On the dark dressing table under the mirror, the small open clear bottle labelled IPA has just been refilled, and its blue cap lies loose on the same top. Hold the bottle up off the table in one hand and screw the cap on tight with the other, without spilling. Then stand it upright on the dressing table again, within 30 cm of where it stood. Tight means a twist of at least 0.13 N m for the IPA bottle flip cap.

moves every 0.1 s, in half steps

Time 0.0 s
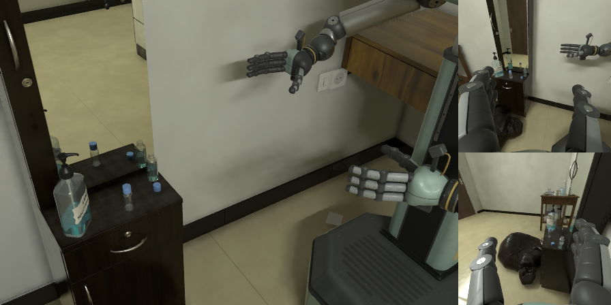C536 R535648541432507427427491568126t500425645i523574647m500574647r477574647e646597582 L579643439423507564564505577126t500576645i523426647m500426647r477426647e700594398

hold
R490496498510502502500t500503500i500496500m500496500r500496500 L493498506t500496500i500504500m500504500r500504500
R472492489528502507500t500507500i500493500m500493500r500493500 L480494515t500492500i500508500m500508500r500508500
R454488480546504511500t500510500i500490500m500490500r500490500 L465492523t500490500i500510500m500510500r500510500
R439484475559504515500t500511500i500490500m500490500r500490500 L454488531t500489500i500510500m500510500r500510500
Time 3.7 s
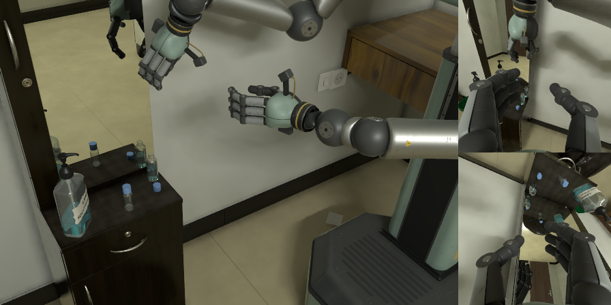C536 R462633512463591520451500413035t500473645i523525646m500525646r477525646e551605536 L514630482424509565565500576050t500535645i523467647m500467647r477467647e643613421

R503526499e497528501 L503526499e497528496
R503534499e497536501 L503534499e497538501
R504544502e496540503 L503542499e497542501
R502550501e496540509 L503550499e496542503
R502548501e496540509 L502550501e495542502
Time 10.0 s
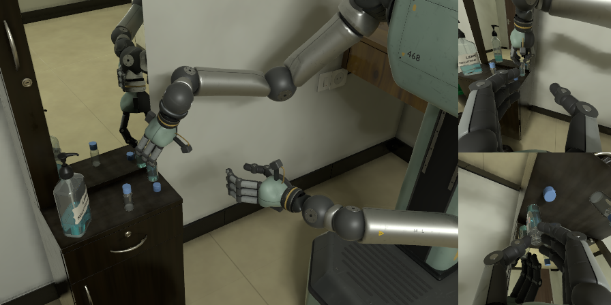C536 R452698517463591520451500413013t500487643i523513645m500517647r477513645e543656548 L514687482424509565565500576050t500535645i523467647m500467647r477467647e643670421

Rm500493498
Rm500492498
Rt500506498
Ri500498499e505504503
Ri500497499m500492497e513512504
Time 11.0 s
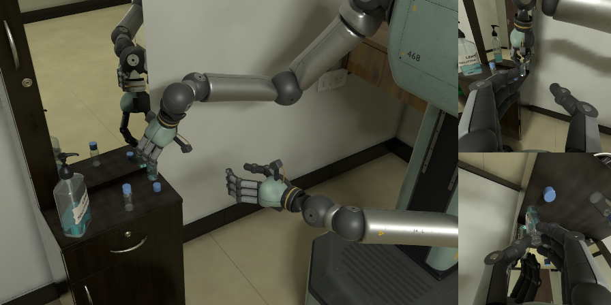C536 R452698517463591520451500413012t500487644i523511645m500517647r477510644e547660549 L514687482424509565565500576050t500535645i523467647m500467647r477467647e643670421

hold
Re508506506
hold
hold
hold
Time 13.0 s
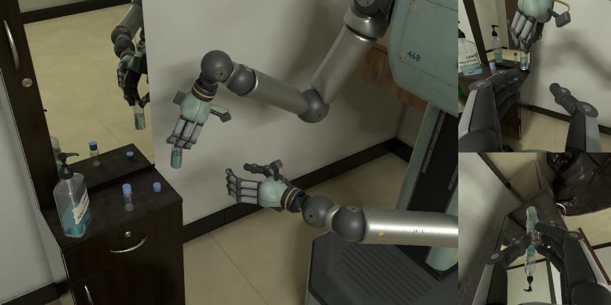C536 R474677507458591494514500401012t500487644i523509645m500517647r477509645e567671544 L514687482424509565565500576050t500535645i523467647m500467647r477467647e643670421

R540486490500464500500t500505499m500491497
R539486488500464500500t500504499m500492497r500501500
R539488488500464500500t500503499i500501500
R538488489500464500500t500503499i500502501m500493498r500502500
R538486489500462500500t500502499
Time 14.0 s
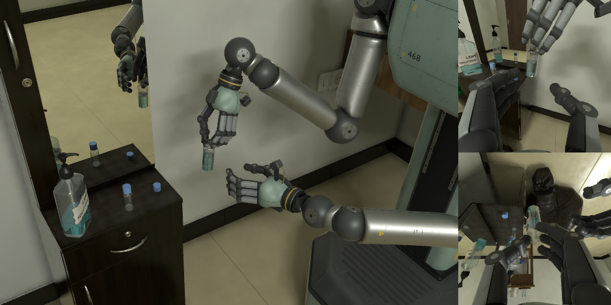C536 R495672499471591469574500433013t500485645i523511646m500516647r477511645e584673521 L514687482424509565565500576050t500535645i523467647m500467647r477467647e643670421

R541514480500476500500e526508510
R534518481m500493498e525510518
R523520484e519510525
R511512490e509504518
Rm500494498e500500504
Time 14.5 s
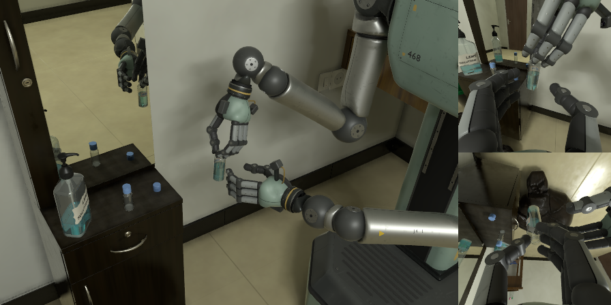C536 R501677495474591467579500438013t500485645i523511646m500516647r477511645e590675526 L514687482424509565565500576050t500535645i523467647m500467647r477467647e643670421

Rt500503499
hold
R502498501500498500500 L499498502t500498500i500502500m500502500r500502500
Rm500495498r500501501 L489504510499500502500
R502498501500500500500 L475512519496500503500t500494499i500504499m500504499r500504499
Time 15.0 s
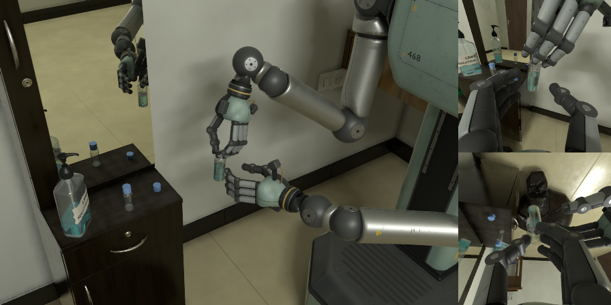C536 R501677495474591466579500439013t500485645i523511646m500516647r477512646e590675525 L512688484424508565565501576047t500534645i523469647m500469647r477469647e642670422

L466516526496500503500t500499500i500501500m500501500r500501500
L462514528496500503500t500499500
Ri500501500 L465510528i500499500m500499500r500499500
L471502524497500501500
Rt500502499 L480500519
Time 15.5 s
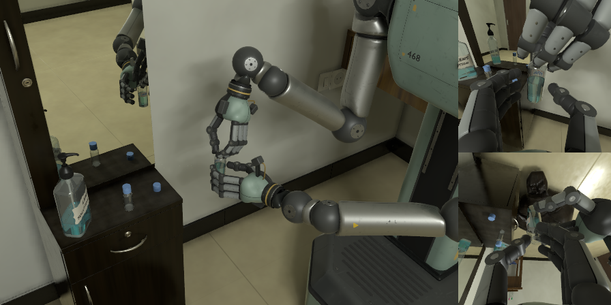C536 R501677495474591466579500439013t500485645i523512646m500516647r477512646e590675525 L503690491424509565565504576045t500532645i523469647m500469647r477469647e631668428

L484498515
Rt500503499m500494498
Rt500504499i500499500r500499500
Rt500505498
Rr500499499
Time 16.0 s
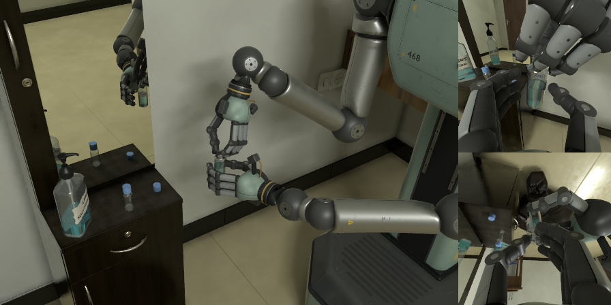C536 R501677495474591466579500439013t500485645i523511646m500516647r477512646e590675525 L501690492424509565565504576045t500532645i523469646m500469646r477469646e629668429

L502498501t500499500i500501500m500501500r500501500
Rt500503499 Lt500495500i500505500m500505500r500505500
L504500502
Lt500495500i500505500m500505500r500505500
Rt500504499m500493498 L504500502t500495500i500505500m500505500r500505500
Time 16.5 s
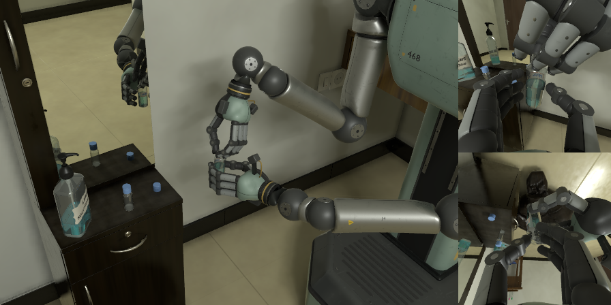C536 R501677495474591466579500439013t500485645i523511646m500516647r477511645e590675525 L501691492424509565565504576036t500528645i523474646m500474646r477474646e629668429

Lt500495500i500505500m500505500r500505500
Lt500495500i500505500m500505500r500505500
Lt500495500i500505500m500505500r500505500
Rm500494498 Lt500501500i500505500m500501500r500505500
Lt500495498i500502499m500502499r500502499
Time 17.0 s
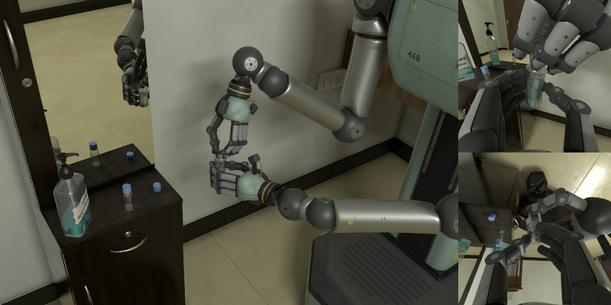C536 R501677495474591466579500439013t500485645i523511646m500516647r477511645e590675525 L501691492424509565565504576029t500525645i523479647m500479647r477480647e629668429

Rt500503499 Lt500485495i500506498m500507498r500506498
Rm500495498r500501501 Lt500476490i500510496m500511496r500510496
Lt500475490i500512496m500513496r500512496
Lt500476490i500513496m500514496r500513496
Ri500501500
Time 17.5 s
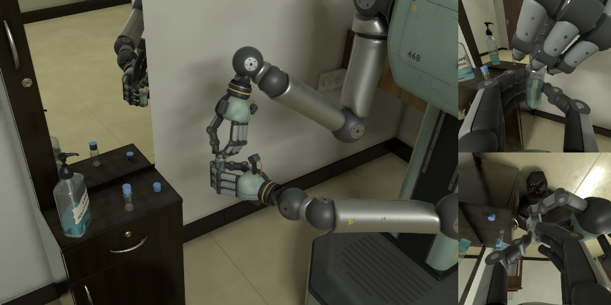C536 R501677495474591466579500439013t500485645i523511646m500516647r477512646e590675525 L501691492424509565565504576024t500521644i523480646m500480646r477480646e629668429

hold
Rt500502499
hold
hold
Rt500501500m500497499
Rt500501500m500500501
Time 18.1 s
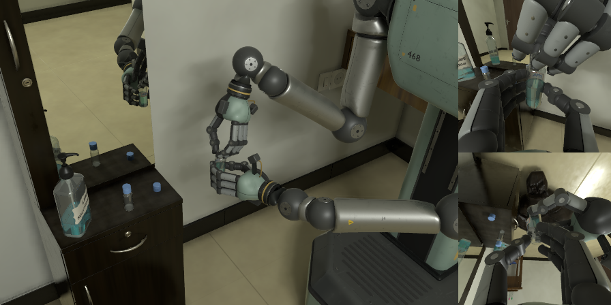C536 R501677495474591466579500439014t500485645i523512646m500517647r477512646e590675525 L501691492424509565565504576024t500521644i523480646m500480646r477480646e629668429

Rt500499500m500501500r500501500
Ri500501500
Rt500498500i500502500m500501499r500502500
Rt500498500i500503500r500502500
Rt500494500i500506500m500505500r500506500
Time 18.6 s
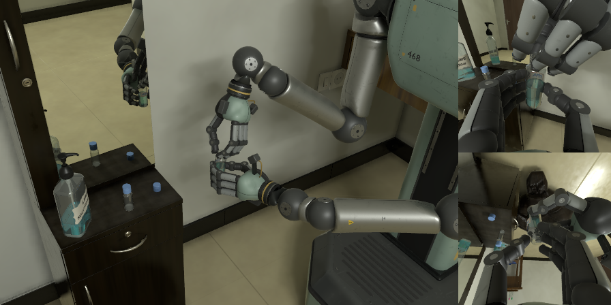C536 R501677495474591466579500439018t500483645i523514646m500519647r477514646e590675525 L501691492424509565565504576024t500521644i523480646m500480646r477480646e629668429

Rt500492499i500509500m500507499r500509500
Rt500491499i500510500m500508499r500510500
Rt500493500m500504500
Rm500501500
hold
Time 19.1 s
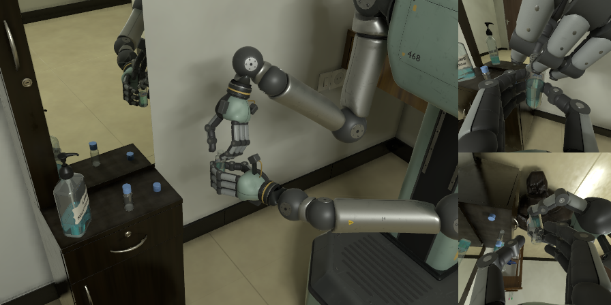C536 R501677495474591466579500439034t500474645i523524646m500526647r477524646e590675525 L502691492424509565565504576024t500521644i523480646m500480646r477480646e629668429

R499490497i500501501
R497474492
R486462491500504500500
R469456494500510500500
R457464502501516498500
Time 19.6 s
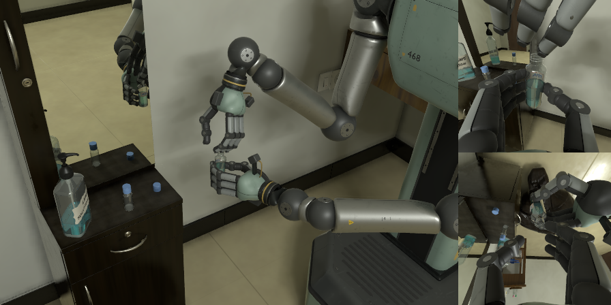C536 R496669493473591468576500435034t500474645i523525647m500525647r477525646e583673525 L502691492424509565565504576024t500521644i523480646m500480646r477480646e629668429

R451480510501522498500
R451494514503522499500
R457496515502520501500
R472496511500514500500
hold
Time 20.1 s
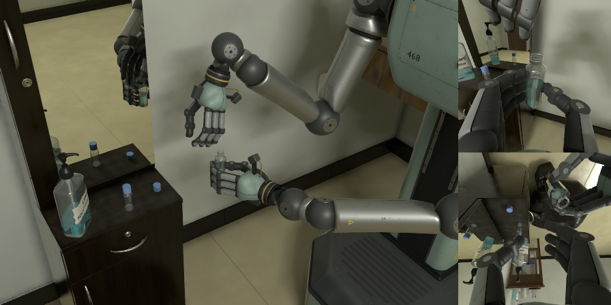C536 R485668497469591474564500423034t500474645i523525647m500525647r477525646e572671529 L501691492424509565565504576024t500521644i523480646m500480646r477480646e629668429

R500498500
hold
hold
Rt500497501i500504501m500502501r500504501
Rt500485504i500521504m500514503r500517503
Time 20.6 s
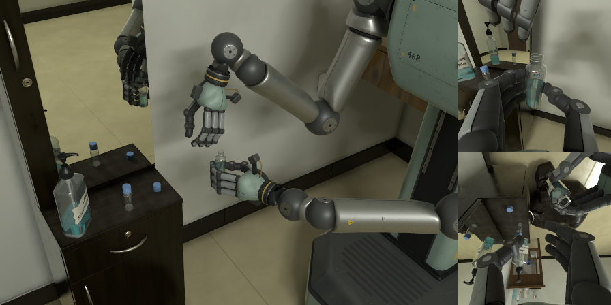C536 R485668497469591474564500423036t500472646i523527648m500526647r477527647e572671529 L501691492424509565565504576024t500521644i523480646m500480646r477480646e629668429

Rt500472505i500548499m500531504r500551499
Rt500460501i500559490m500540500r500564488
Rt500464497i500551483m500536496r500553484
Ri500534482
Rt500485495i500518488m500510497r500514491
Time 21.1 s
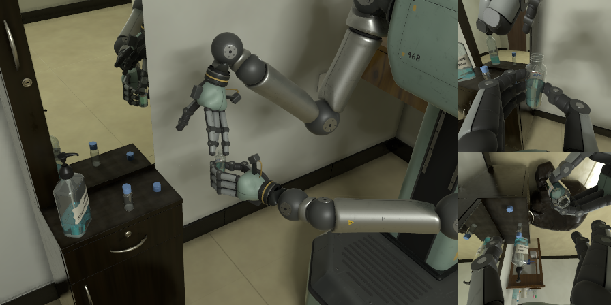C536 R485668497469591474564500423124t500430647i523596634m500572647r477595636e572671529 L501691492424509565565504576024t500521644i523480646m500480646r477480646e629668429

Rt500491497i500510492r500510492
Rt500495498
R496498503500502500500t500502499m500496500
R490500506500506500500t500507500i500501499m500493500
R482504509498510499500t500510500m500490500
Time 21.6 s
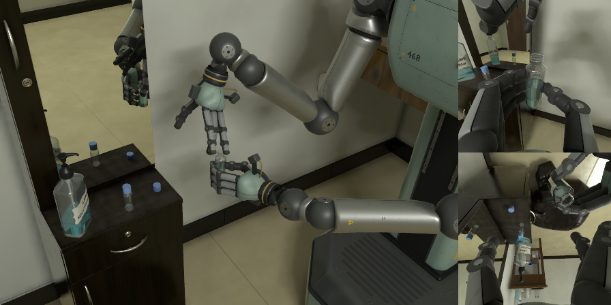C536 R484668498469592475562499421121t500430645i523601631m500568647r477603629e571671529 L501691492424509565565504576024t500521644i523480646m500480646r477480646e629668429

R477506511496514498500t500511500m500490500
R473508514498516499500t500510500m500489500 L503498495
R470512517500514500500t500508500m500489500 L502498486500498500500
R465518519500514500500t500506500m500489500 L501500474500496500500
R461524517500516500500t500506500m500489500 L501502465500494500500
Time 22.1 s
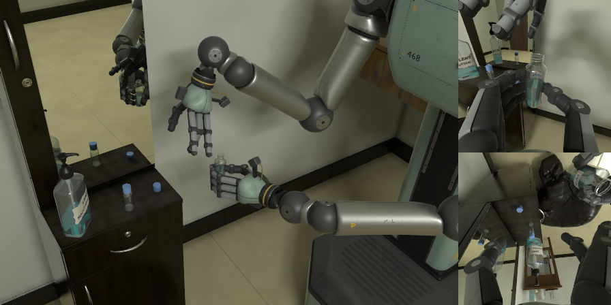C536 R475672502467592478550497413092t500442646i523601631m500552647r477603629e567670531 L501691488423509563564504577024t500521644i523480646m500480646r477480646e630668428

R461530517499516502500t500506499m500488500 L500504453502492501500
R461534517499514502500t500507499m500488500 L497504445502490501500
R464538514501514503500t500508499m500488500 L494506437500488500500
R469540510501512503500t500509500m500489500 L490506433500486500500
R477542507501510503500t500509500m500488500 L483508428500484500500
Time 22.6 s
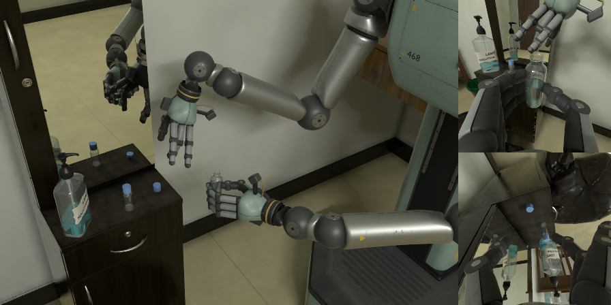C536 R464683506463591482539498408065t500452645i523601631m500535647r477603629e565669532 L499693472417509555555503583024t500521644i523480646m500480646r477480646e633669425

R480540504501510503500t500509500m500489500 L478508430500486500500t500478491m500514495r500514495
R483540503502510501500t500509500m500495500 L472506433500486500500
R487538500502508501500t500509500m500496500 L469506439501486498500
R491534500501506503500t500511500 L469506445501486498500
R494532499501506503500t500512500 L470504452500488500500
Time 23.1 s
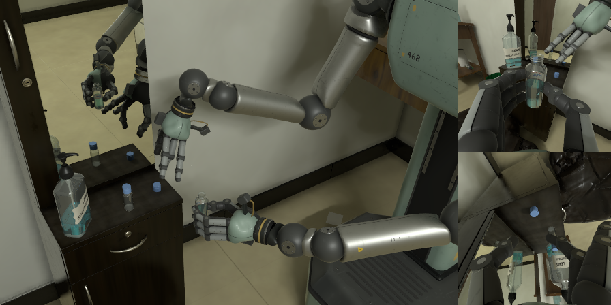C536 R460694507461591487531499405044t500465645i523601631m500526647r477603629e566670534 L491696455410509544544503590024t500522644i523480646m500480646r477480646e630667423

R495528497501506503500t500501500m500496499r500499501 L471502459500490500500
R496526498t500504499i500499500m500491498r500497503 L472504467500492500500
R498522499499502502500t500502500i500502498m500501500r500500501 L474504470500492500500
R499518497499504502500t500505500i500502498m500503501 L477502474500492500500
R499514497t500501500m500503501r500501499 L481500480500494500500
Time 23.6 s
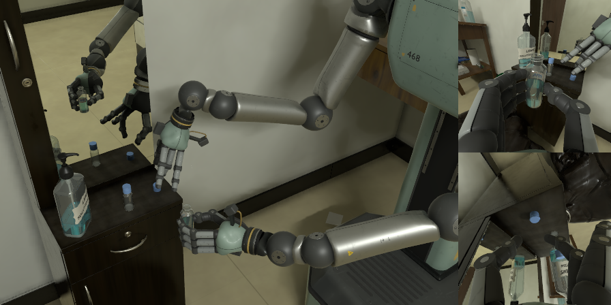C536 R459701506459590488528500404036t500470645i523599632m500524647r477602630e568670534 L483697446408509537537502593024t500522644i523480646m500480646r477480646e623663424

R499512497t500503500i500502498m500496499r500499500 L487500485500496500500
R501508498i500504496m500501500r500501499 L492500489500496500500
R503502499500502500500r500503497 L495498496
Ri500504496r500504496
hold
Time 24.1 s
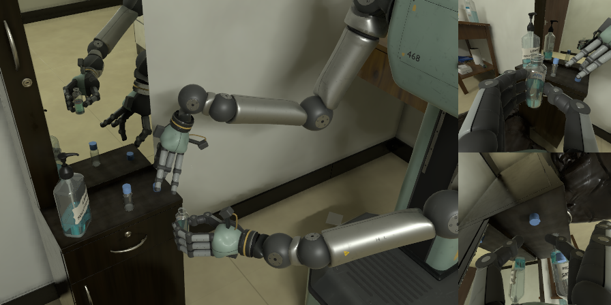C536 R459702506459591489527500404035t500472645i523599632m500525647r477600631e568670534 L481697445407509535535502593024t500522644i523480646m500480646r477480646e620662424

Rr500504497
Rr500502498
Rr500503497
Rr500501499 L504496502
hold
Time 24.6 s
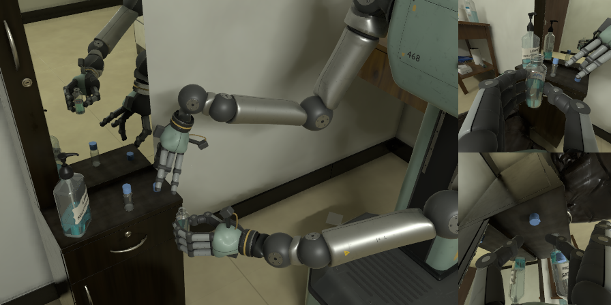C536 R459702506459591489527500404035t500472645i523599633m500525647r477603629e568670534 L481697445407510535535502593024t500522644i523480646m500480646r477480646e620662424

hold
hold
R499516497
R495536496
R496544494e501498483
